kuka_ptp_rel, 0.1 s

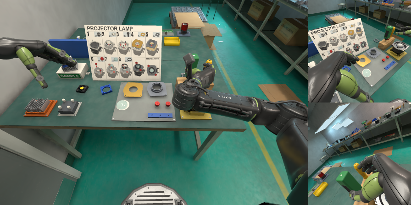R joints 64 34 -79 117 -9 -115 163, 557 -183 215, 94 7 -34, 10 -99 8, 60, tips 15 9 124, 21 84 126, 4 84 125, -12 85 122, -27 87 109. L joints 54 71 -26 100 111 -79 17, 441 293 287, -21 -54 -82, -93 36 1, 96, tips 15 12 123, 21 -106 124, 4 -106 125, -13 -107 122, -28 -104 102. Torso joints 398. Base. Head -1 51. Camera 99 0 553, 63 -1 -78, -2 -100 0

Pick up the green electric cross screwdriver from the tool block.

R: PTP_REL {A1 -1.62, A2 -0.85, A3 1.20, A4 -0.92, A5 -2.76, A6 0.44, A7 -0.10}
R: GRIP(60.5)
L: PTP_REL {A1 -0.02, A2 -0.04, A3 -0.03, A4 -0.06, A5 -0.02, A6 0.01, A7 -0.05}
